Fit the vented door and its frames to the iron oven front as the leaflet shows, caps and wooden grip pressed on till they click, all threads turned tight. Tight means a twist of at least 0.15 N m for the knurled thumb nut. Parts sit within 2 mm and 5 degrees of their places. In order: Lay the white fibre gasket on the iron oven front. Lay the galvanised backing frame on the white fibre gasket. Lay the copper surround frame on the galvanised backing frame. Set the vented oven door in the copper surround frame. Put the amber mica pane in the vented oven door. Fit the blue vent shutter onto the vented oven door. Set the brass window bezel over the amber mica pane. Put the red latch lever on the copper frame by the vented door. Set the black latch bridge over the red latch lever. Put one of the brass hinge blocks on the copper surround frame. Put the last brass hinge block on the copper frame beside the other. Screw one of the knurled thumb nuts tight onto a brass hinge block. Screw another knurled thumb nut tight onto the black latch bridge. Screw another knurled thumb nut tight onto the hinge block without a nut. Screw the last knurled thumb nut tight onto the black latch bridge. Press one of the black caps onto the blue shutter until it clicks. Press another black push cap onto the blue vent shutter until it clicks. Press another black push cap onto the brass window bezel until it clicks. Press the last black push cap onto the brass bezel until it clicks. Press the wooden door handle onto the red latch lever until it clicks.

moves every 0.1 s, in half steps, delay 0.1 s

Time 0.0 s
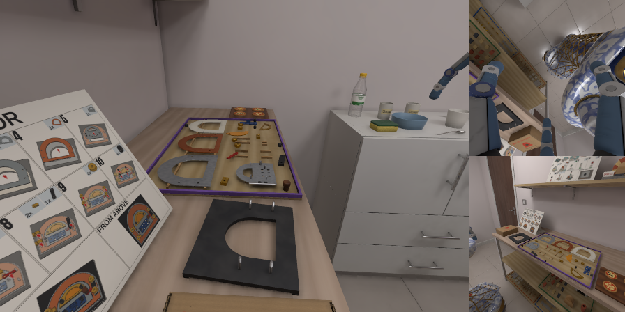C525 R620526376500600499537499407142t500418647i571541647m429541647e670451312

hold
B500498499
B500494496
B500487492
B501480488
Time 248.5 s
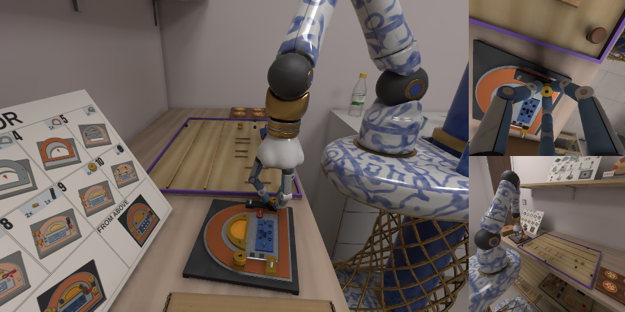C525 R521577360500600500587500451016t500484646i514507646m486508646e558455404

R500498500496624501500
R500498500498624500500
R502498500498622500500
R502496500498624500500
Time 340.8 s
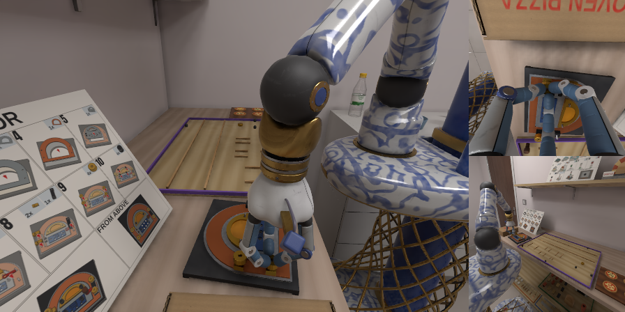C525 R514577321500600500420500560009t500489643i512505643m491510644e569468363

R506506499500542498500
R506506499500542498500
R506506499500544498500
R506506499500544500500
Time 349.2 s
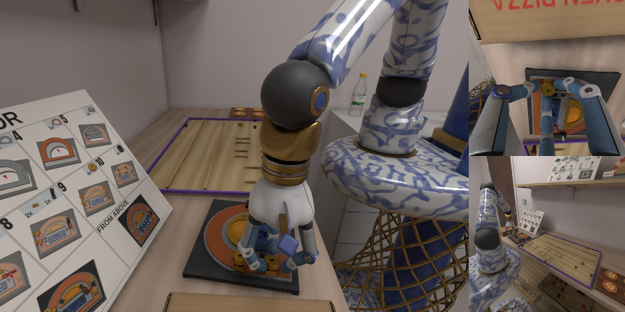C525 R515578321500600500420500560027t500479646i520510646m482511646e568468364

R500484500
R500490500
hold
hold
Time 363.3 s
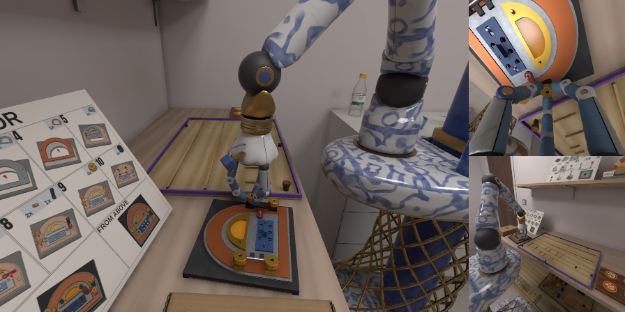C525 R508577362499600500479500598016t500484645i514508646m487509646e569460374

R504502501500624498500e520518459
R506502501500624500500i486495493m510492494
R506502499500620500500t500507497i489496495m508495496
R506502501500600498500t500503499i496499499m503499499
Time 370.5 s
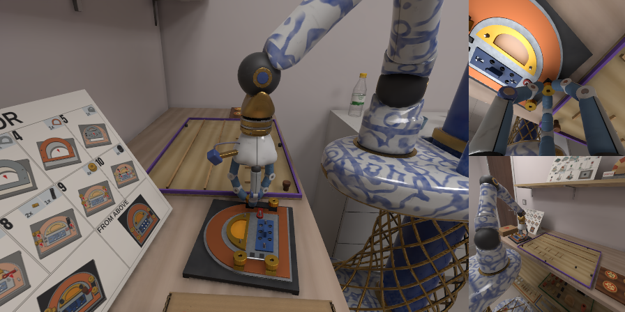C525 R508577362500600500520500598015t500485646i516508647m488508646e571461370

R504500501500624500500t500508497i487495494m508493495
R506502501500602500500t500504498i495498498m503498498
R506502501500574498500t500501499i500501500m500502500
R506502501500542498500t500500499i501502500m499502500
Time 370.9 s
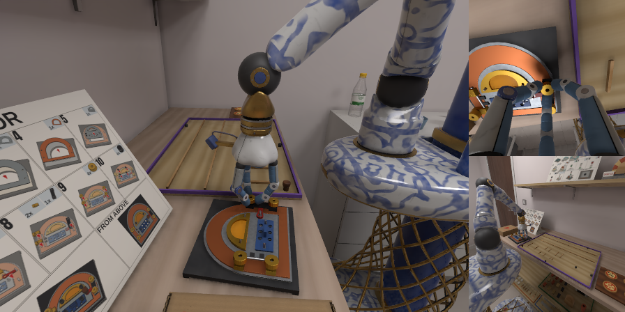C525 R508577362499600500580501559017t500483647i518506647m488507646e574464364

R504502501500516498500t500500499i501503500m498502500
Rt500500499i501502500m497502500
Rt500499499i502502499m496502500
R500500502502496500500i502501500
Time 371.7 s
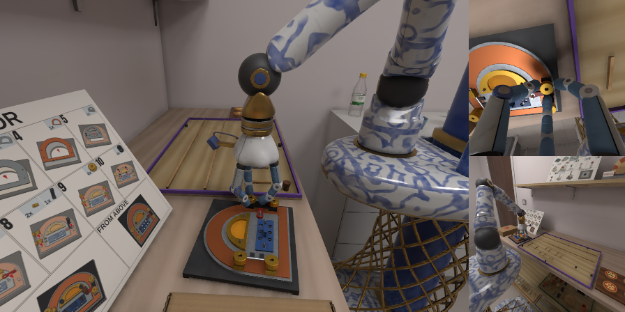C525 R508578362500600500563500578025t500480646i519510647m484510646e572463366

R500498500500380500500
R498498498500376502500
R498498500500374502500m499501500
R498498500502374500500
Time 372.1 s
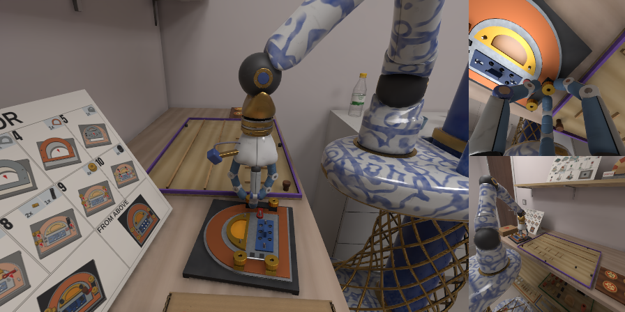C525 R508578362499600500480500598025t500480646i519510647m483511646e570460373

R500498500502376500500t500499500
R500498500502376500500
R500500502502376500500
R498500500502376500500i499500500m499499500
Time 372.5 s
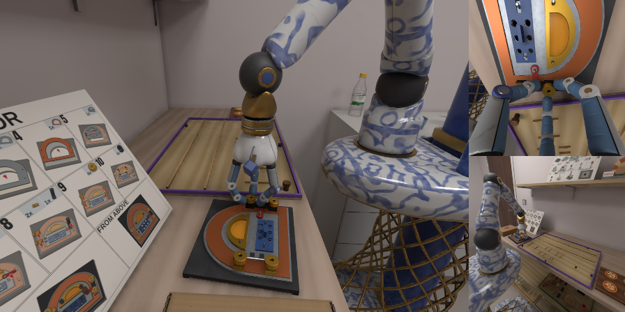C525 R508578362499600501411499547026t500479646i519510647m483511646e566458380

R498500500502374500500i499501500
R500498500502376500500
R500498502502376500500
R500498500502376498500
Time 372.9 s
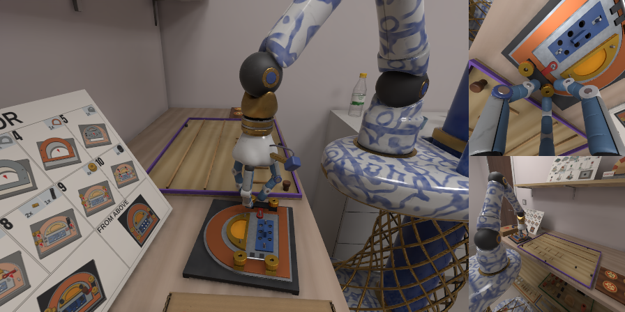C525 R508577362499600500409499459026t500479646i518511646m482510646e563457387

R498500500504376497500
R498500500504376499500
R500500502502376500500
R500500502502376500500
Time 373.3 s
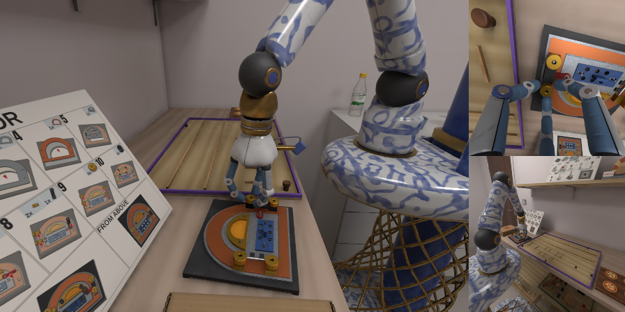C525 R508577362500600500474500404026t500479646i518511646m482510646e559457393

R500500500504374499500
R500500500504374499500e487504522
R500500500504376497500
R498500502504376497500
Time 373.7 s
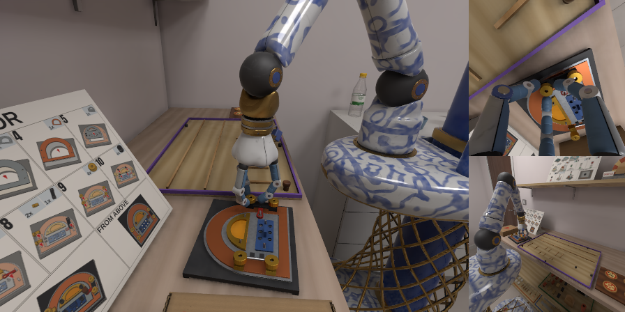C525 R508578362500600501559501419026t500479646i518511646m482510646e556458398

R498500500502376500500
R500500500502376500500
R500500500504376499500
R500500500504380499500t500501500i498499500m501500500
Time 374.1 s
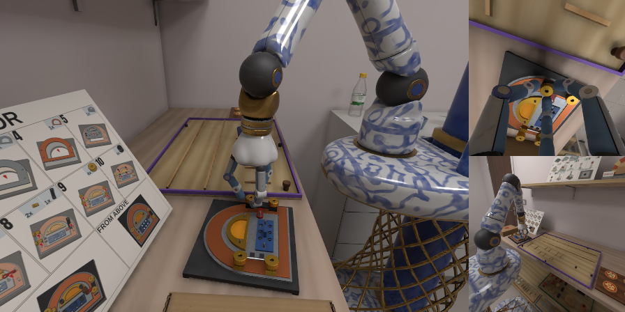C525 R508577362499600500600501495026t500479646i518511646m482510646e552459405

R500500500502398498500t500507500i494496500m506497500
R500500502502424498500t500504500i497498499m503499500
R500500502502456500500t500504498i495497497m505497498
R500500500t500506496i491494494m509495495
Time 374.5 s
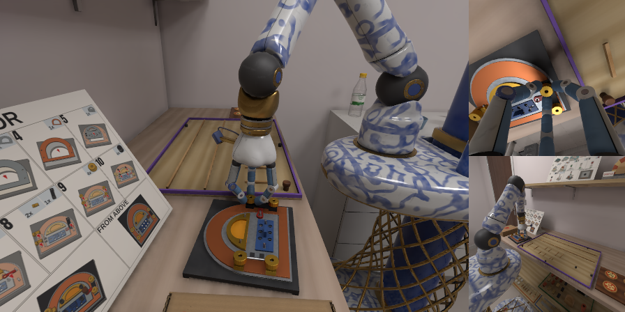C525 R508577362500600500587500550019t500483646i515509646m485509646e550461410

Rt500509495i488493494m513493493
Ri489494495m512494494
R500498500500502500500
R500498500498522500500i490495495
R500498500498548500500
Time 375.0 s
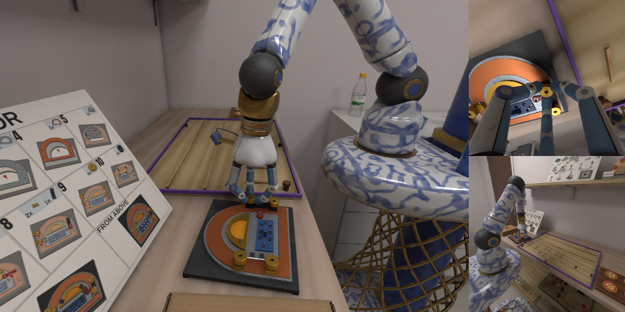C525 R508578362500600501587500549016t500484645i513507645m486508645e550461409

R502498500498582500500t500508497m511493494
R502498500496608503500
R502498500496622503500
R500498498496624501500
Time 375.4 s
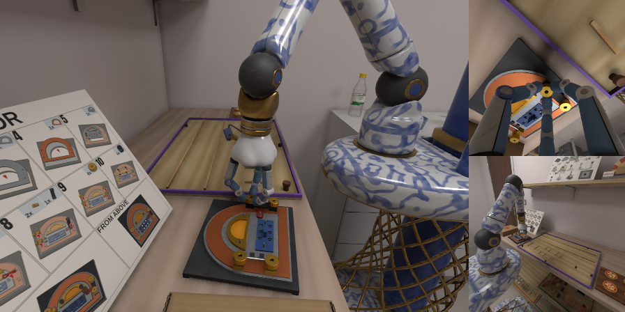C525 R508578362499600500599501489016t500484645i514507645m486509645e553459404

R500498498496626501500e519492463
R500498500496624501500
R500498500498624500500
R500498500498624500500t500508496i489497495m510492494
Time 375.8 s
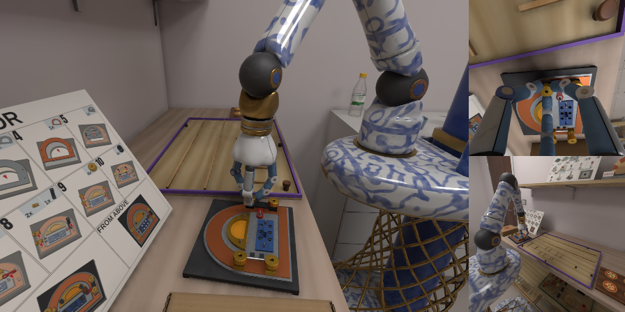C525 R508578362500600500553500415016t500484646i514507645m486509645e557457398

R500498500498624500500
R502498500496624503500
R502498500496626503500
R502498500498624500500
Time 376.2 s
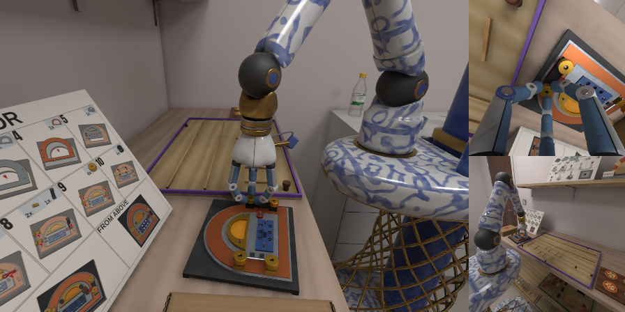C525 R508578362499600500467500406016t500484645i513507645m485508646e560457392

R500498500498624498500e517502465
R502498500498622500500m512491493
R502498500498624500500
R502498502498624500500
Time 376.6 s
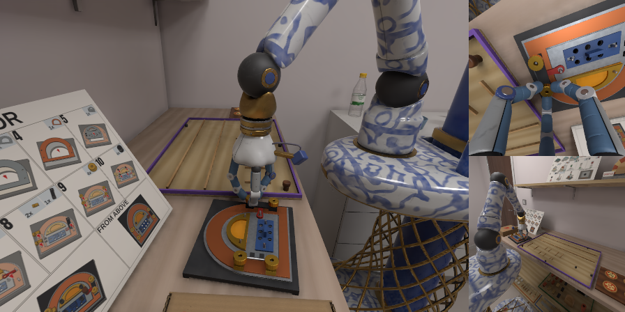C525 R508578362500600500406500466016t500485645i513508645m485509646e563457385

R502498502498624500500
R504498501498624500500
R504500501498624500500
R506500501498624500500
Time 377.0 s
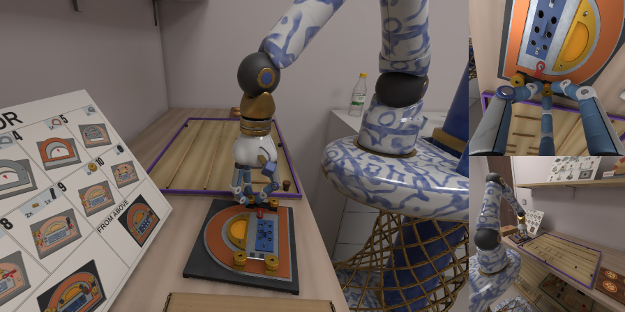C525 R508578362500600500415500552016t500485645i514508645m486509646e566458379

R506500501500624500500
R506500501500624498500e521512461
R506500501500624498500
R506500501498626500500i487497494m509490493
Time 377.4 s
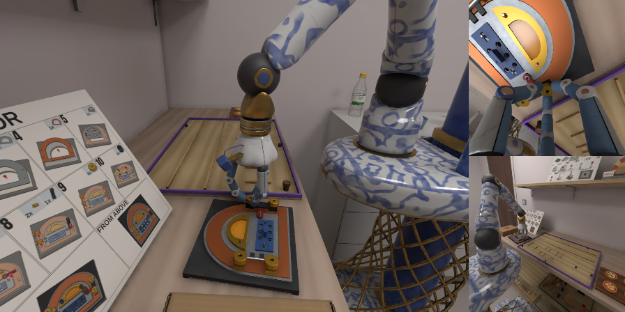C525 R507578362499600500487500599016t500485645i515508646m487509645e570461372

R508500501500624500500
R508500501500622498500t500506497i489497495m507492495
R508500499500602498500t500503499i496499499m503498499
R508500499500576498500t500501500i500501500m500501501
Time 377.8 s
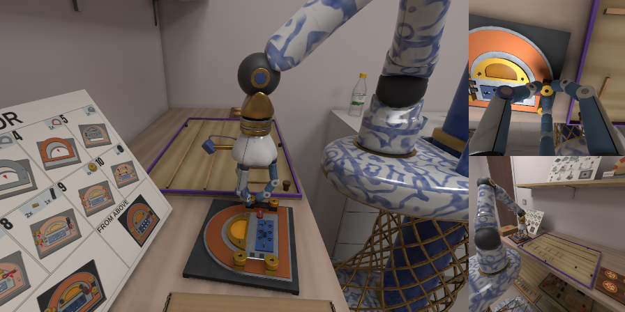C525 R507577362499600500568501574016t500483646i515507646m487507645e573464365

R506502499500542498500t500500499i501501500m499502500
R504502499t500500499i501502499m497502500
R504502501500502500500
hold
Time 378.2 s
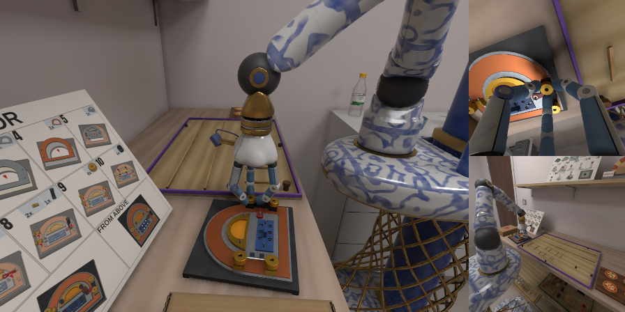C525 R508577362499600500585500553021t500481646i517508646m486509645e574465364

hold
R500500500502474500500t500502499
R500500500502446500500
R500500500500414500500
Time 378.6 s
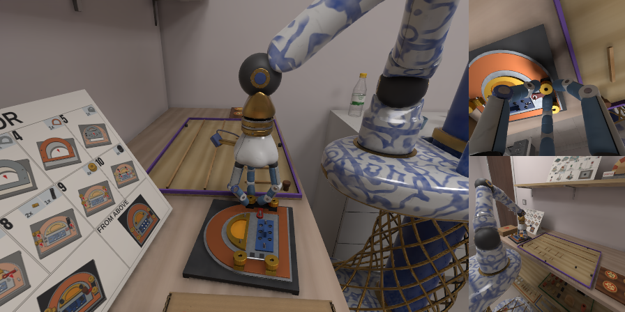C525 R508578362499600501578500563022t500480646i518509645m485510645e573464365

R500498502500390500500t500502499
R500498502500378500500t500502499i499498500e486484530
R500498500502376500500
R500500500502376500500t500501500
